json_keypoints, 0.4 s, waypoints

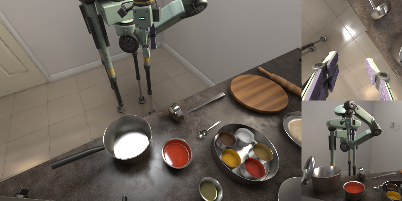R 528 -29 1089, 2 3 -100, 79 -61 -1, 50. Camera 979 -236 1374, -59 26 -76, 46 89 -5
{"arm": {"points": [526.3, -32.9, 1209.0, 500.6, -7.8, 1089.3, 555.8, -50.3, 1088.8]}}

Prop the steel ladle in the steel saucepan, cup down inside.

{"arm": {"points": [619.8, 73.7, 1159.6, 589.7, 92.2, 1039.8, 655.4, 69.0, 1040.0]}}
